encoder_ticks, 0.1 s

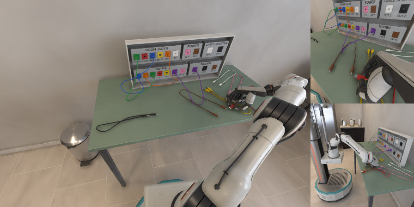R joints 54 54 52 2 119 -112, 534 -384 -1, -22 48 -85, 91 42 0, 0, tips 25 52 153, 26 81 156, 9 61 96, -14 57 86, -30 57 77. Torso joints 312. Base. Camera 23 146 583, 71 -7 -70, -10 -100 0
2665,2660,2634,2071,3404,772,0,25,52,153,26,81,156,9,61,96,-14,57,86,-30,57,77,312,0,0,2048

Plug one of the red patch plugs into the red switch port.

2664,2657,2626,2066,3416,773,0,29,83,135,33,50,135,9,61,92,-15,58,82,-30,58,74,313,0,0,2048
